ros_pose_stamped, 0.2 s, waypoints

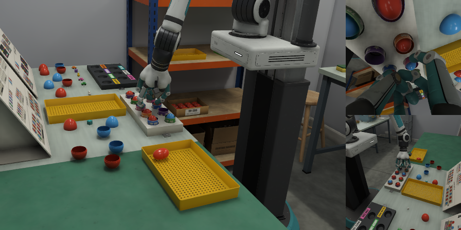R 478 89 66, 12 -34 -93, 32 -88 36, 20, tips 0 29 98, 31 -10 147, 5 -12 114, -6 -11 115, -31 -10 147. Camera 815 1249 527, -32 -86 -39, -94 33 5
pose: {position: {x: 0.4782, y: 0.0892, z: 0.0660}, orientation: {x: 0.968, y: 0.169, z: 0.031, w: 0.182}}
gripper: {position: 0.0200}
thumb: {thumb_x: 0.0000, thumb_y: 0.0290, thumb_z: 0.0980}
index: {index_x: 0.0314, index_y: -0.0099, index_z: 0.1469}
middle: {middle_x: 0.0052, middle_y: -0.0118, middle_z: 0.1143}
ring: {ring_x: -0.0057, ring_y: -0.0106, ring_z: 0.1154}
little: {little_x: -0.0310, little_y: -0.0096, little_z: 0.1467}

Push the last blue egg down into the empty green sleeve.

pose: {position: {x: 0.4770, y: 0.0872, z: 0.0622}, orientation: {x: 0.968, y: 0.170, z: 0.032, w: 0.182}}
gripper: {position: 0.0223}
thumb: {thumb_x: 0.0000, thumb_y: 0.0280, thumb_z: 0.1002}
index: {index_x: 0.0315, index_y: -0.0097, index_z: 0.1468}
middle: {middle_x: -0.0077, middle_y: -0.0129, middle_z: 0.1016}
ring: {ring_x: 0.0075, ring_y: -0.0131, ring_z: 0.1030}
little: {little_x: -0.0307, little_y: -0.0095, little_z: 0.1467}
